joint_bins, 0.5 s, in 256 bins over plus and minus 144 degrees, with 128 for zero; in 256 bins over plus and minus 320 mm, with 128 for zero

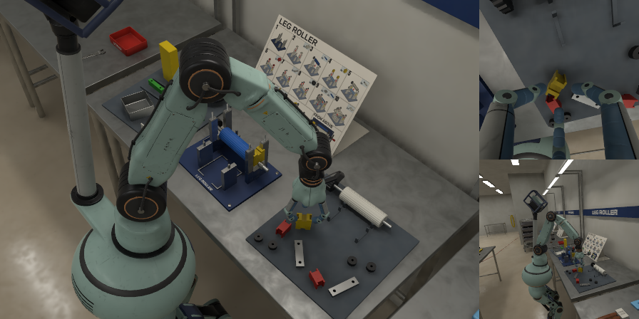R joints 36 14 120 8 39 94, 315 -237 941, 0 0 -100, -72 -69 0, 46, tips 0 -31 147, 27 15 146, -27 15 146. Torso joints 257. Base. Camera -339 -729 2076, 43 50 -75, 76 -65 0

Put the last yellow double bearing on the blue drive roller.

128 131 129 129 124 127 83 128 128 128 128 128 128 128 128 128 128 128 128 128
